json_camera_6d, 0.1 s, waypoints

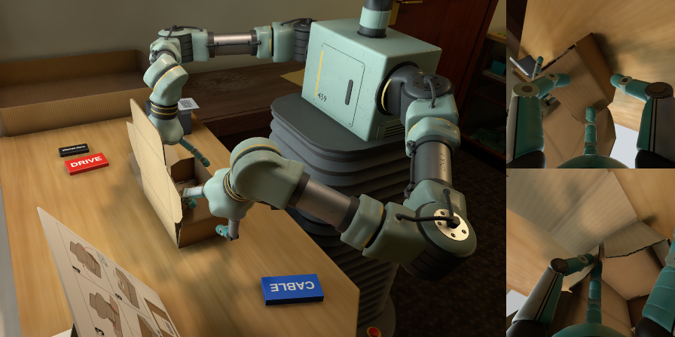R -225 5 1041, -16 85 50, 75 43 -50, 68, tips 0 -3 145, 97 57 127, 0 11 142. L -78 79 843, -36 33 87, 34 92 -20, 68, tips 0 42 144, 36 -21 144, -37 -20 145. Base. Camera 1482, 6 -83 -55
{"right": {"position": [-0.225, 0.005, 1.041], "rotation": [0.638, -0.298, 0.710, 0.753, 0.433, -0.495], "gripper": 0.068, "thumb": [0.000, -0.003, 0.145], "index": [0.097, 0.057, 0.127], "middle": [0.000, 0.011, 0.142]}, "left": {"position": [-0.078, 0.079, 0.843], "rotation": [0.867, -0.223, 0.445, 0.341, 0.918, -0.203], "gripper": 0.068, "thumb": [0.000, 0.042, 0.144], "index": [0.036, -0.021, 0.144], "middle": [-0.037, -0.020, 0.145]}, "base": [0.000, 0.000, 0.000]}

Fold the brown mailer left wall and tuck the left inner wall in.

{"right": {"position": [-0.225, 0.005, 1.041], "rotation": [0.640, -0.290, 0.712, 0.751, 0.436, -0.497], "gripper": 0.073, "thumb": [0.000, 0.016, 0.132], "index": [0.095, 0.057, 0.128], "middle": [0.005, -0.004, 0.136]}, "left": {"position": [-0.102, 0.058, 0.880], "rotation": [0.867, -0.227, 0.443, 0.338, 0.922, -0.190], "gripper": 0.068, "thumb": [0.000, 0.042, 0.144], "index": [0.036, -0.021, 0.144], "middle": [-0.037, -0.022, 0.144]}, "base": [0.000, 0.000, 0.000]}
